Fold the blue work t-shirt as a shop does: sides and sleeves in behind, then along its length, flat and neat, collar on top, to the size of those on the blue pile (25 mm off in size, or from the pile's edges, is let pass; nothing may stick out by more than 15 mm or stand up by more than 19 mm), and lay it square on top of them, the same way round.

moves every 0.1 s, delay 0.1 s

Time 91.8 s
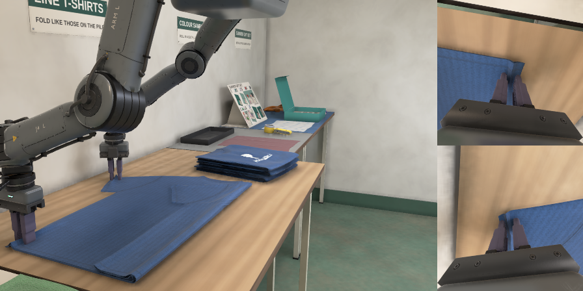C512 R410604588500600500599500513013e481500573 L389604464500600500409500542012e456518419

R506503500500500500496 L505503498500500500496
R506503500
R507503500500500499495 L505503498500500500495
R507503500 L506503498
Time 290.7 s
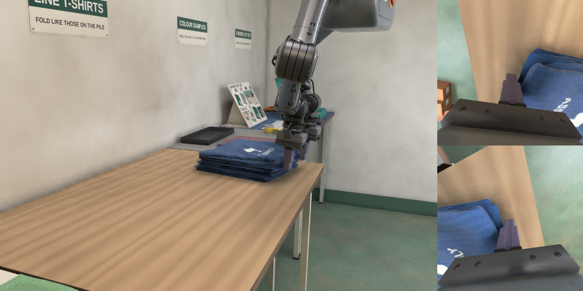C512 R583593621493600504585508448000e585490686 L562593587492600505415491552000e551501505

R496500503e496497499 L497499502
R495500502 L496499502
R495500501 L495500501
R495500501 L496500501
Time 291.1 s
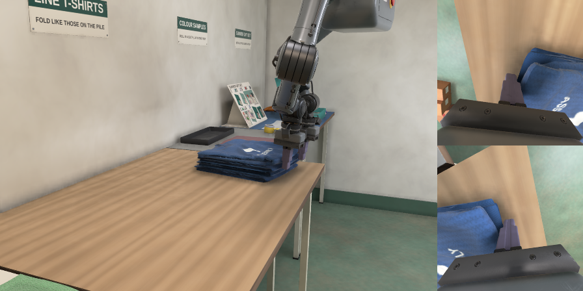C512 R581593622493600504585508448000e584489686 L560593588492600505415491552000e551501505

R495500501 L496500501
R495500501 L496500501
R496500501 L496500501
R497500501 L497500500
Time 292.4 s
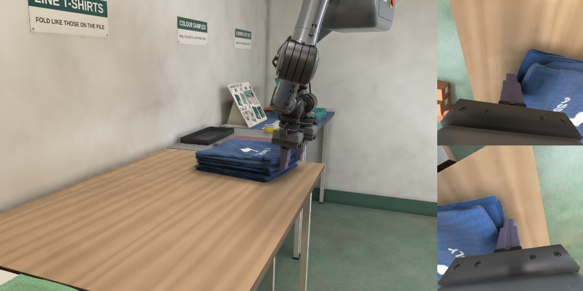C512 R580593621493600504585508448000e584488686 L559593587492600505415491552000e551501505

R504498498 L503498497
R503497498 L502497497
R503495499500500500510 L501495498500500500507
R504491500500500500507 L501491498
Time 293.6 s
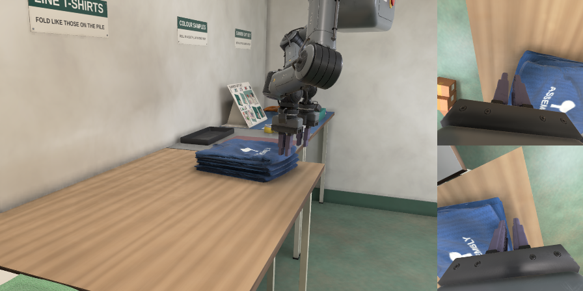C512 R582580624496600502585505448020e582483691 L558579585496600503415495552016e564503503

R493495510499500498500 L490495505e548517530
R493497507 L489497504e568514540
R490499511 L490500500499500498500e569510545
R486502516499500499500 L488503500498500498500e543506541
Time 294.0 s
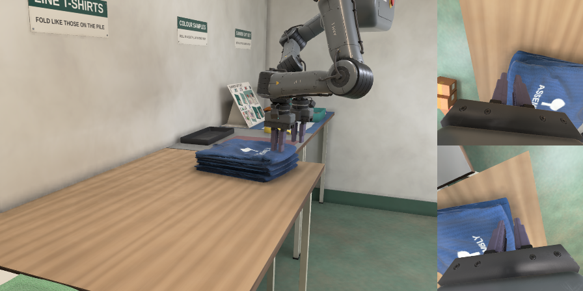C512 R578577629498600501585502448020e582479697 L553577586499600502414498552016e597513523

R480504518499500499500 L483503504e516505529
R479506518 L482505506499500500500e502505519
R487507511 L488506504e495503506
R494508506500500499500 L494506502e488500493
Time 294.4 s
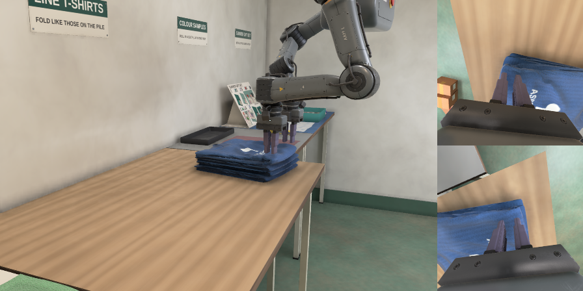C512 R570579636499600500585501448020e583477700 L547579587500600500414500552016e601514532

R498509502 L497507500500500500500e486499484
R499508500 L499508500
R500508500 L500509500
R500509500 L500509500
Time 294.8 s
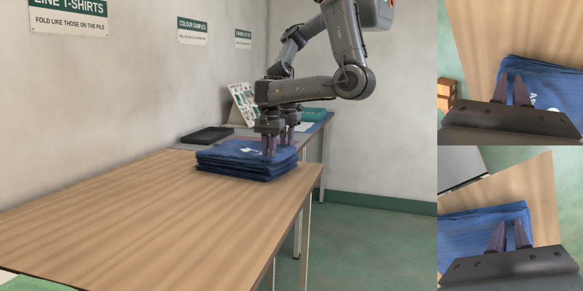C512 R569584636500600500585500448020e584478700 L545583588500600500414500552016e593514524

R500509500 L500509500e485497485
R500508500 L501508500e488497488
R500507500 L501508500e488497490
R500506499 L499507500e488497491
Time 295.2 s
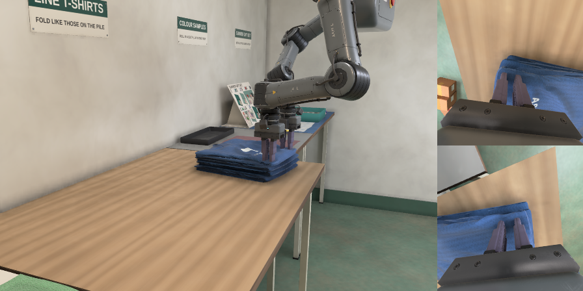C512 R569587637500600500585500448020e585480699 L546587588500600500415500552016e587513519

R500504499 L500505500
hold
R501502500
hold
hold
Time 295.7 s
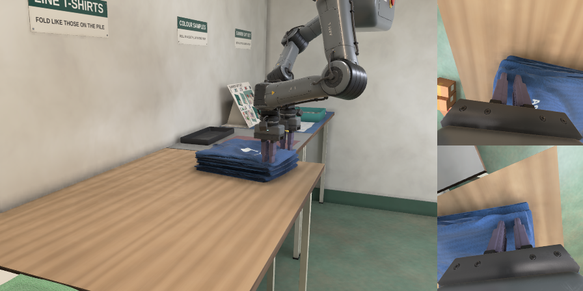C512 R569588636500600500586500448020e585480699 L545588588500600500415500552016e585512518

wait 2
R500498500 L500498499
R500494500 L500494499
R501490500 L500490500
R500487500500500500503 L500486500500500500503
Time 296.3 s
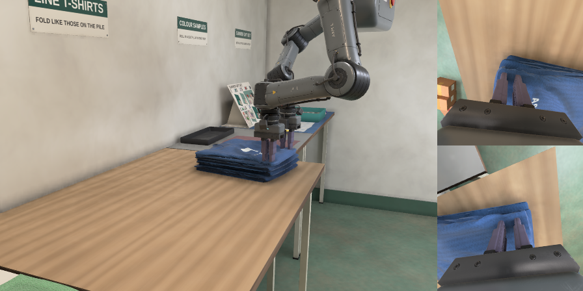C512 R569585636500600500586500448020e585479700 L545585588500600500415500552016e590513521

R500484500500500500503 L500484501
R500483501500500500509 L499482501500500500511e538501535
R499481503 L496480501e538498539
R498481503 L495481501499500500500e530496536
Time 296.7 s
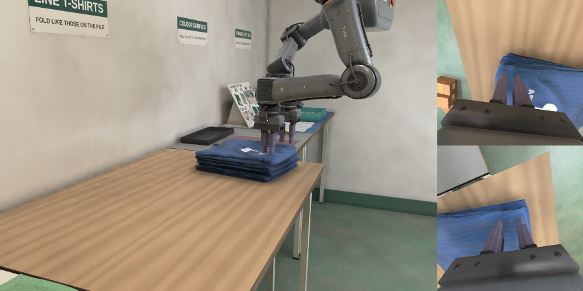C512 R569578637500600500586500448029e584475702 L545577588500600501415500552026e606513537

R498488503 L496488501e515497513
Le504497490
Le499497482
Le498497482
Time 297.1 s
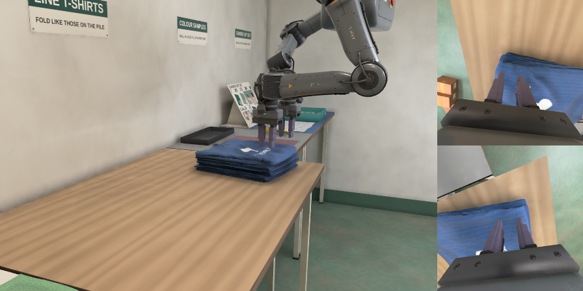C512 R569574637500600500586500448029e583474703 L544574588500600500415500552027e611512538

Le498497482
Le498497484
R500500500500500500508 L500499500500500500509e498497486
R498492503 L495492501
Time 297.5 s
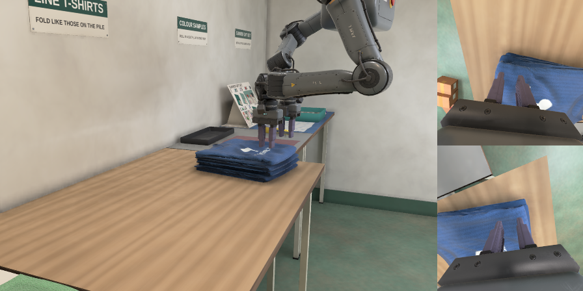C512 R569574638500600500586500448029e583474703 L544574588500600500415500552027e610511531

R495483508500500500516 L488483503500500501519
R493478512e498482511 L484478506
R492478513500500500526 L483478505500500500521
R491480512 L483480505
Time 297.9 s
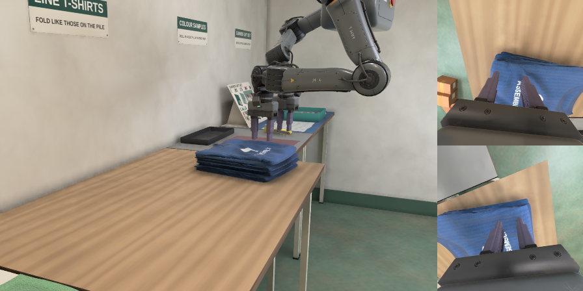C512 R566566642500600500586500448029e583467707 L538565590500600500415500552056e612512542

R491481511500500500537 L484482506500500500511
R490483511 L483483507e488506517
R489484511500500500540 L482484507500500500509e484507511
R487485511500500500536 L482486507
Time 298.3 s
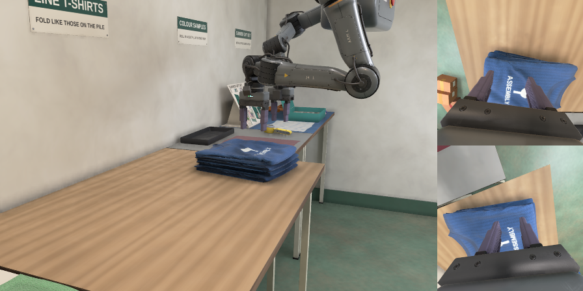C512 R562558647500600500586500448054e583461711 L530557593500600501415500552076e607515551

R486487511500500500529e498483505 L482487508499500500508
R486489511e497482503 L483489508e481506509
R486490511500500500507e499486503 L483490508500500500506e480506503
R488492509 L485492506
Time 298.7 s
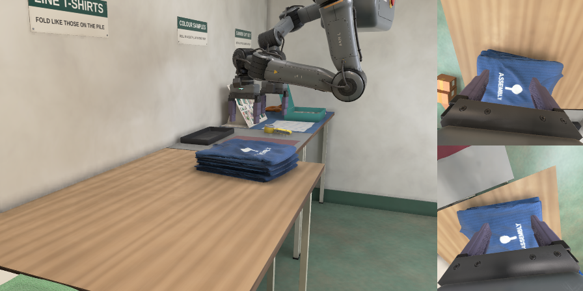C512 R556553652500600500586500448090e583454713 L522552596500600500415500552090e599517555

R489493508500500500504 L487494506500500500504
R491494507 L489495506
R492495506 L490496505
R495498503 L494498502
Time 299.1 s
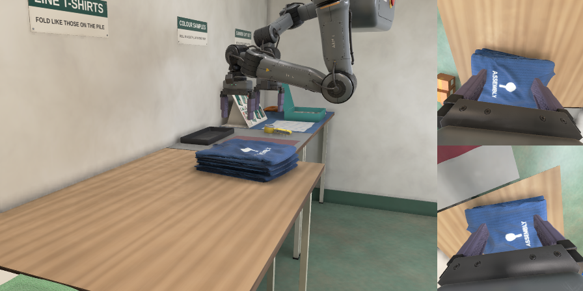C512 R552550655500600500586500448094e583452714 L518550598500600500415500552094e594518558

L498499501
hold
hold
R497502505500500500497 L495502500500500500497
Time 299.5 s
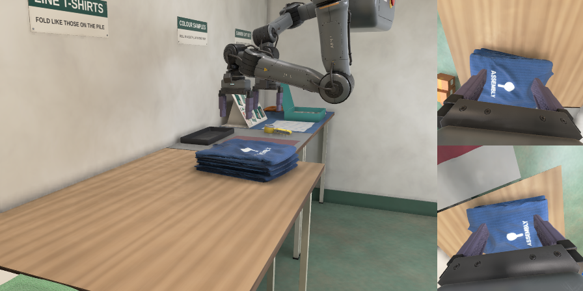C512 R551550655500600500586500448094e583452714 L517550599500600500415500552094e593519559

R494504509 L490504500
R492506512 L486506501
R491508513500500500486 L484508501
R489510515 L482509501500500501497
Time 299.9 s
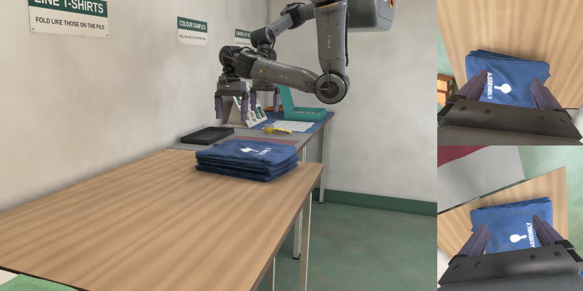C512 R548552660500600500586500448079e584452715 L511552599501600500415500552091e588519560

R488511517500500500492 L479510502
R486513518 L478513502500500500497
R486515518500500500492 L478515502
R486517517 L478516503500500500497
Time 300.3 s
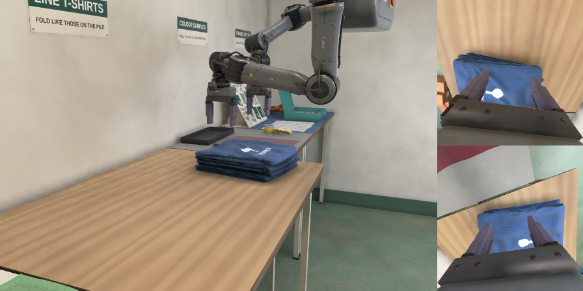C512 R542558668500600500586500448063e585454715 L501558600500600500415500552085e580520561

R485518517500500500491 L479518503
R485520517e496505494 L479520504500500501497
R486521515500500501492 L480520505
R485521513 L482520505500500500497
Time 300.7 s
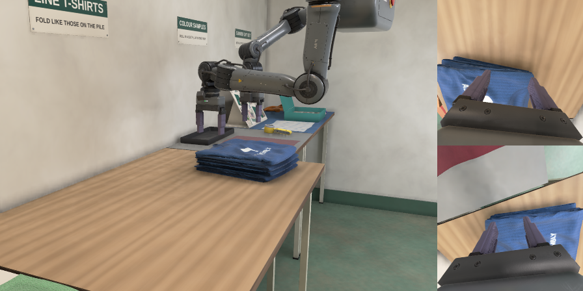C512 R535567675500600500586500448046e584457713 L492567602500600500415500552079e571520561

R485522513500500500494 L484521506
R486522512 L484522507501500500497
R488523510500500500496 L486523506
R491522507 L490522504500500501497
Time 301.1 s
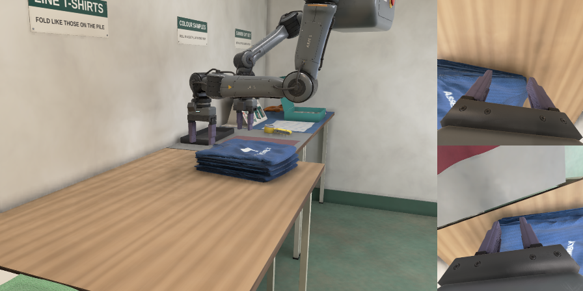C512 R530576680501600500586499448036e582462709 L486575604501600500415500552073e565519561

R494521505 L493520503
R497519501 L498519502500500500497
R498517499 L500516503
R499515497 L501513503500500500497
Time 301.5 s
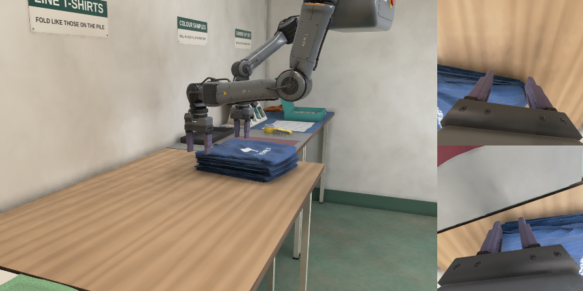C512 R527586681501600500586499448036e580469702 L484585606500600500415500552067e560518560

R498511497 L502511502
R499506497 L502507502500500500497
R499502499 L502503502
R498500498 L501500503501500500497
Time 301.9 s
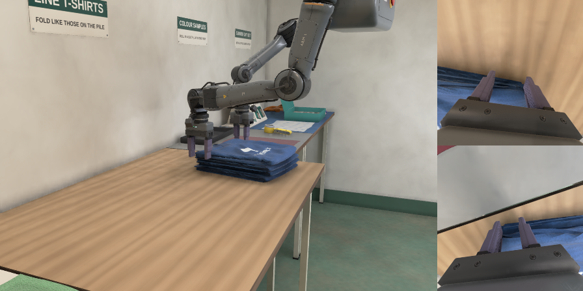C512 R527589680500600500586499448036e579471699 L484588607500600500415500552061e559518560

R498500497 L502500503
R498500496 L503501504500500500497
R498500496 L503501505
R497499496 L502501505500500500497
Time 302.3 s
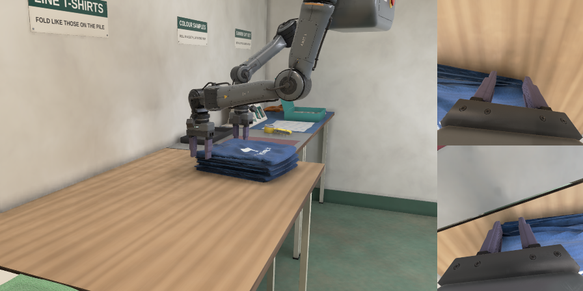C512 R526589679500600500586499448036e579472698 L485589608500600500415500552055e559518560

R497500496 L503501505
R498500495 L504501505500500500497
R498500495 L504501505
R497500496 L503500505500500500497
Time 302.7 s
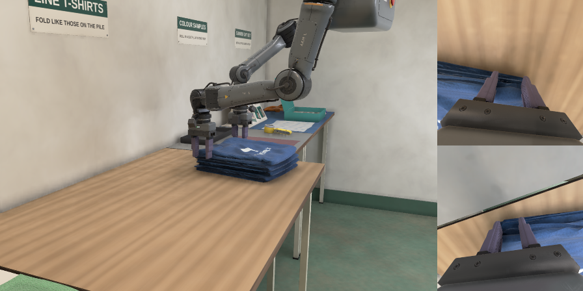C512 R525589677500600500586499448036e578472696 L487589610500600500415500552049e559518560

R497500496 L502500505
R498500496 L502500504500500500497
R498500497 L503501503
R499500498 L502501503500500500497
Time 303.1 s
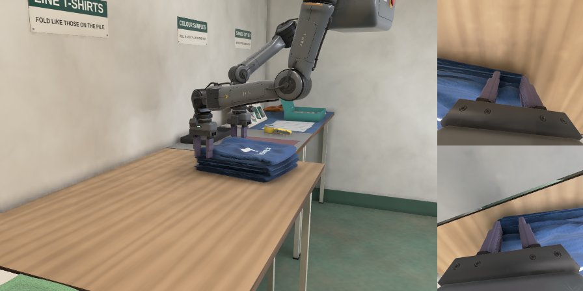C512 R523589675500600500586499448036e577472695 L488589612500600500415500552043e560518561

R499500498 L501500503
L501500502500500500497
hold
L500500500500500500497
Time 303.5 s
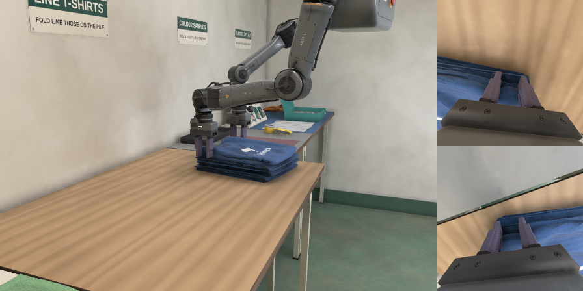C512 R523589674500600500586499448036e577472694 L488589613500600500415500552037e560518561

hold
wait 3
L500500499
R501500501 L499500498500500500503
R501500502 L499501498
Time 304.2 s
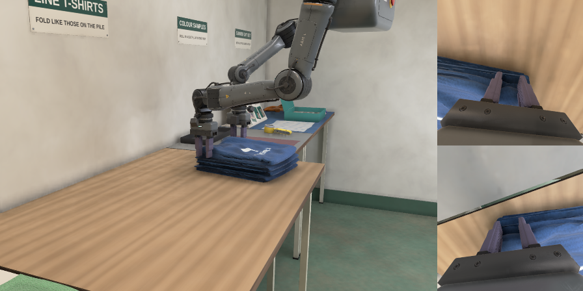C512 R523589675500600500586499448036e577472694 L488589613500600500415500552034e560518561

R501500502 L498500497
R502500503 L498500496
R502500504 L498500496500500500503
R503500505 L497500496500500500497
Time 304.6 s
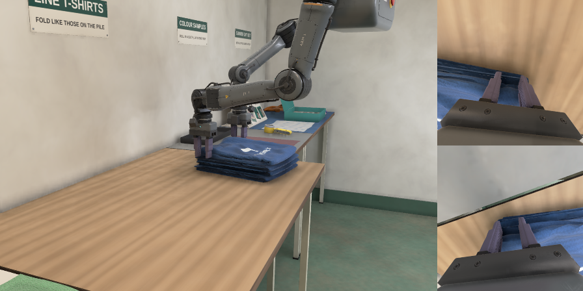C512 R524589676500600500586499448036e578472696 L487589611500600500415500552037e559518561

R503499505 L496499495
R504499506 L496498493
R505498508e503494509 L495498491
R506496509 L494497490
